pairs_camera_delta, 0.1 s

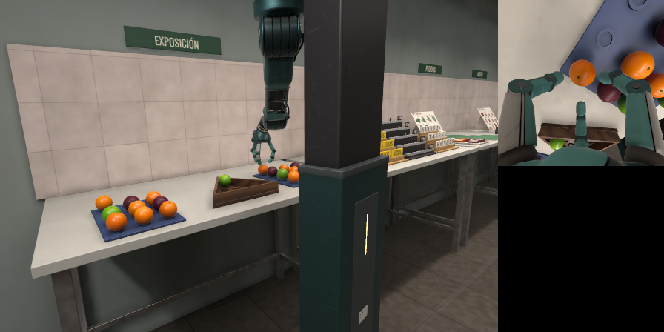R 65 -28 1391, 3 98 19, 66 12 -75, 63, tips 0 -40 152, 35 20 153, -34 20 153. Base. Camera 323, -4 -98 -19

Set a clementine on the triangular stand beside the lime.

position x=+5 y=+1 z=+6 rotation rx=-0.1 ry=+0.1 rz=-0.5 grip=+1 thumb thumb_x=+0 thumb_y=+0 thumb_z=+0 index index_x=+0 index_y=+0 index_z=+0 middle middle_x=+0 middle_y=+0 middle_z=+0 | base forward=+0 left=+0 turn_left=+0.0
